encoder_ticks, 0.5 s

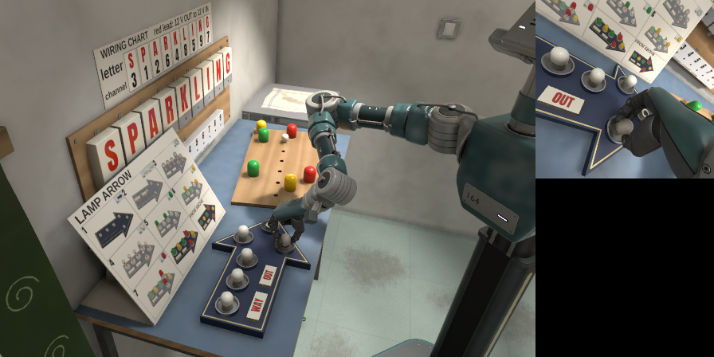R joints 75 62 -91 128 42 -101 118, 452 -252 58, 2 0 -100, 62 -79 1, 16, tips 1 31 122, 25 57 124, 4 69 126, -10 43 56, -22 42 51. Torso joints 702. Base. Camera 840 417 758, -37 -75 -55, -90 43 3
2901,2755,1010,3508,2525,898,3390,16,1,31,122,25,57,124,4,69,126,-10,43,56,-22,42,51,702,0,0,2048

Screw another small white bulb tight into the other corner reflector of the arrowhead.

2937,2800,1047,3544,2576,871,3351,39,12,20,124,24,75,125,6,76,125,-10,40,61,-21,39,56,702,0,0,2047
